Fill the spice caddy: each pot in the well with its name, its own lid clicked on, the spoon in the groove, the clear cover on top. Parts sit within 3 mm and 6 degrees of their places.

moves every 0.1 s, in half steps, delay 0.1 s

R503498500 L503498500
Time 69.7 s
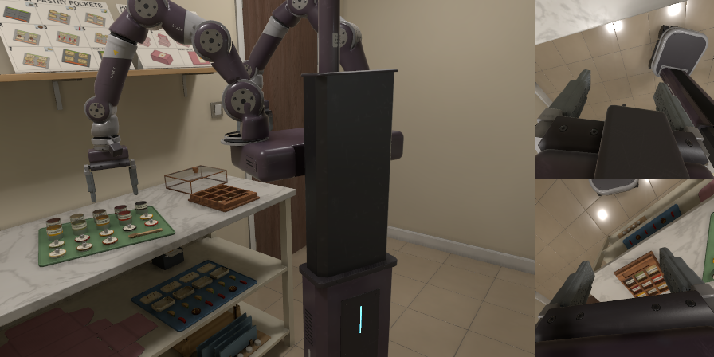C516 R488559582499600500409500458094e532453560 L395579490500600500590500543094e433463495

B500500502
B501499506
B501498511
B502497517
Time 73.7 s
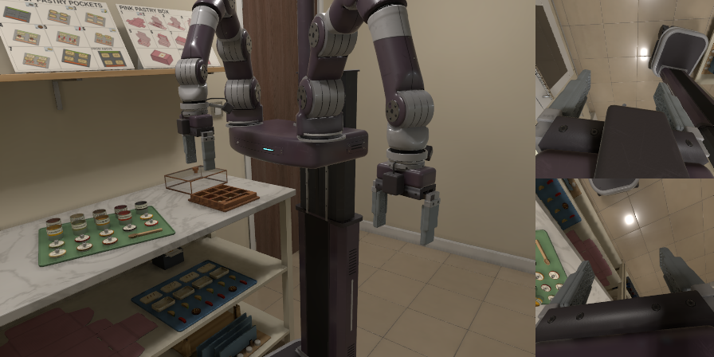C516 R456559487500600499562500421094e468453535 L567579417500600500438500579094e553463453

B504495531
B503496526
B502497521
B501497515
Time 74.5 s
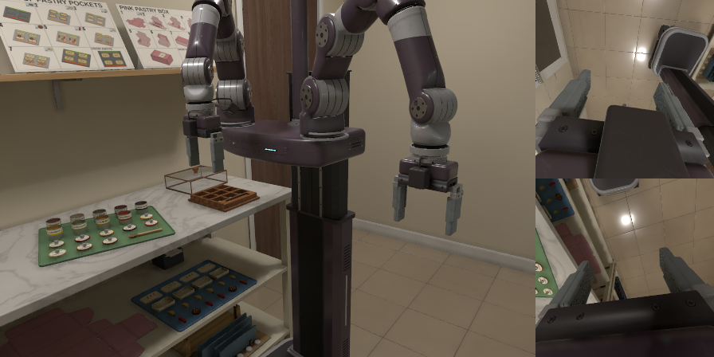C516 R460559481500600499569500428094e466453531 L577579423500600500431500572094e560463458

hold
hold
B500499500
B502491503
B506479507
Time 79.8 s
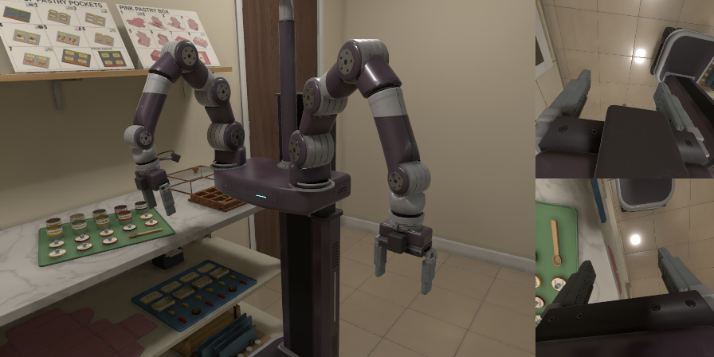C516 R413601524513598513576499435090e432489548 L570614430500600500429500570094e553498464

R437512587508496497500
R437512587508496497497
R440512589508494497500
R442512592508494497497
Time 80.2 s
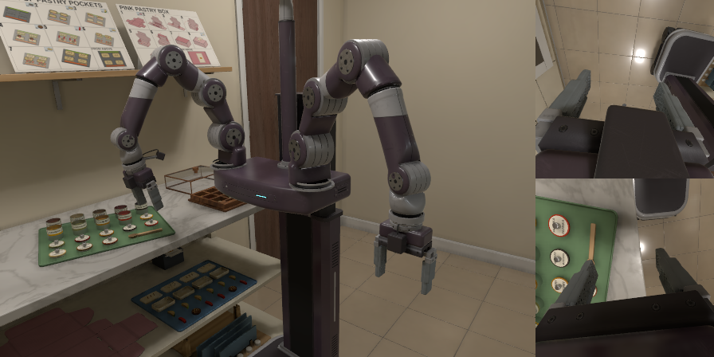C516 R399603543517597519578499437084e422492554 L570614430500600500429500570094e553498464

R445512592508496497500
R447510594508496497497
R448510595508494497500
R451512595508494497496
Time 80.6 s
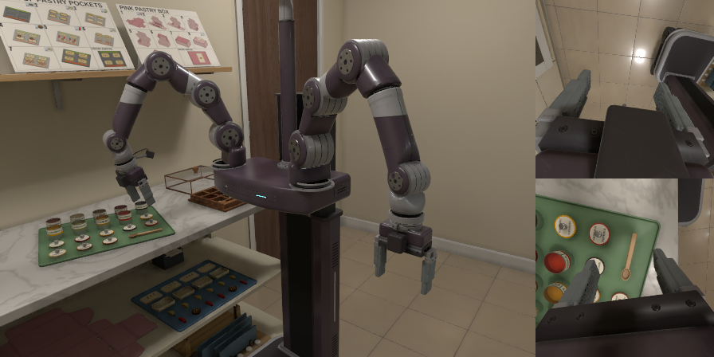C516 R387606563520595524580499439078e413496563 L570614430500600500429500570094e553498464

R455512596508496497500
R457512598508496497496
R458512599508494497500
R461512602508494497497
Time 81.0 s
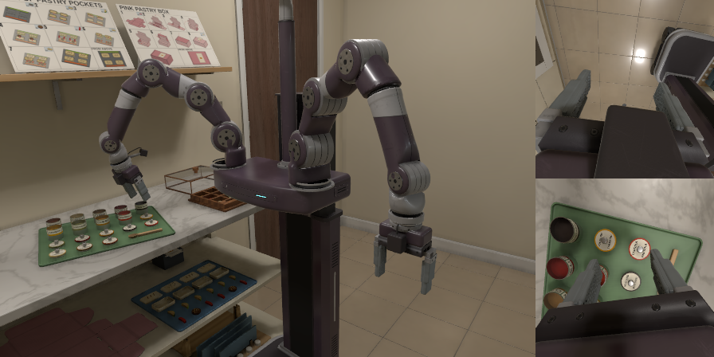C516 R377609584522593529581498442070e406502573 L570614430500600500429500570094e553498464

R465512598507496499500
R469510591507496499497
R475508576506496500500
R483506559506496500500
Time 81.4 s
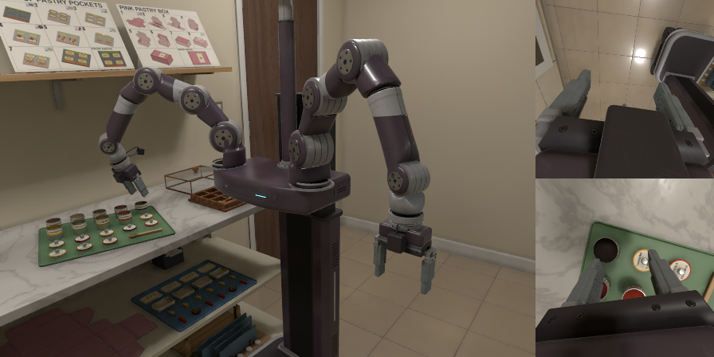C516 R370612605524591533583498444064e401507583 L570614430500600500429500570094e553498464

R492502531
R496500510
hold
hold
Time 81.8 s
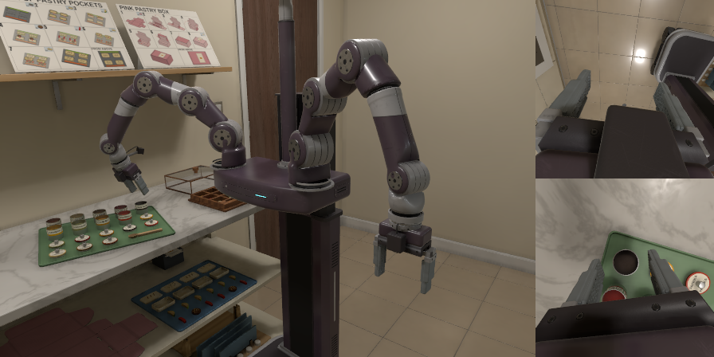C516 R368613611524591535584499445064e400509585 L570614430500600500429500570094e553498464

R500516500
R499536501501500501500
R499546501
R497546500
